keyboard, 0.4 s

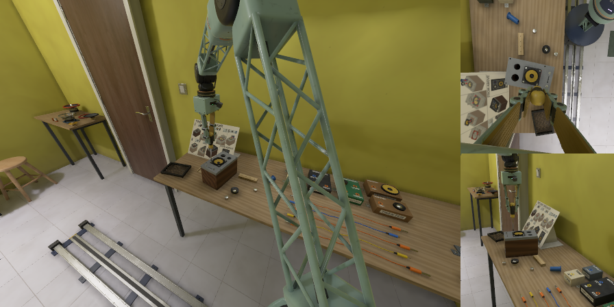R -119 407 803, 0 100 0, -54 0 -84, 30. Base. Head -24 32. Camera 722, 0 54 84, 100 0 0

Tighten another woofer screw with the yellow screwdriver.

> d1 w3 q35 x8
